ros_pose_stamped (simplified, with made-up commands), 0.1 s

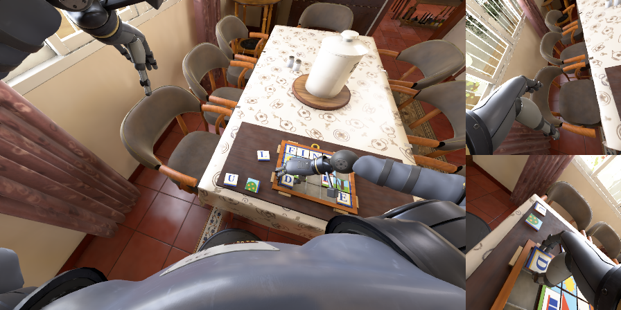R 335 -280 53, 3 5 -100, 49 87 6, 51, tips 15 13 124, 24 78 126, 6 78 125, -10 43 56, -22 41 51. L 539 131 420, 0 0 -100, -100 0 0, 96, tips 15 12 123, 21 -106 124, 4 -106 125, -13 -107 122, -28 -104 102. Base. Camera 119 -12 652, 53 -10 -84, -18 -98 0
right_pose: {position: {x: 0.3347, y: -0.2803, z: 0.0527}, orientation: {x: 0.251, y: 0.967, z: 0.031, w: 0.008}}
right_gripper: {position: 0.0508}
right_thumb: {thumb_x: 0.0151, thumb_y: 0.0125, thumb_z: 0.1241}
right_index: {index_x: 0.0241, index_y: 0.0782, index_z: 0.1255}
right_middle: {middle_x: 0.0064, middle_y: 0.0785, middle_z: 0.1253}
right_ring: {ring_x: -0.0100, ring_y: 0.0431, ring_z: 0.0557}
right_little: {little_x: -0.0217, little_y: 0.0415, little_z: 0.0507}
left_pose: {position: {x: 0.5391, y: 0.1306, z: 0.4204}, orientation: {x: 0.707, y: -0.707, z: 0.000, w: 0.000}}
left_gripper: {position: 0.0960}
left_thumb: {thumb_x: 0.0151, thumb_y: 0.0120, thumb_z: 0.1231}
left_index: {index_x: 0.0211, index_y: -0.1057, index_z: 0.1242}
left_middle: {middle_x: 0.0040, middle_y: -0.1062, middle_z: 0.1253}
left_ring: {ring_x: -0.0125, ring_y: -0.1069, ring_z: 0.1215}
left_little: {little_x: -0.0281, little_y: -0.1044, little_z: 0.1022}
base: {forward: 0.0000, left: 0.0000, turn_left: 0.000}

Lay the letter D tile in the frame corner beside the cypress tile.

right_pose: {position: {x: 0.3349, y: -0.2798, z: 0.0513}, orientation: {x: 0.252, y: 0.967, z: 0.031, w: 0.008}}
right_gripper: {position: 0.0358}
right_thumb: {thumb_x: 0.0152, thumb_y: 0.0222, thumb_z: 0.1232}
right_index: {index_x: 0.0236, index_y: 0.0730, index_z: 0.1250}
right_middle: {middle_x: 0.0062, middle_y: 0.0732, middle_z: 0.1243}
right_ring: {ring_x: -0.0101, ring_y: 0.0434, ring_z: 0.0556}
right_little: {little_x: -0.0213, little_y: 0.0415, little_z: 0.0506}
left_pose: {position: {x: 0.5390, y: 0.1308, z: 0.4204}, orientation: {x: 0.707, y: -0.707, z: 0.000, w: 0.000}}
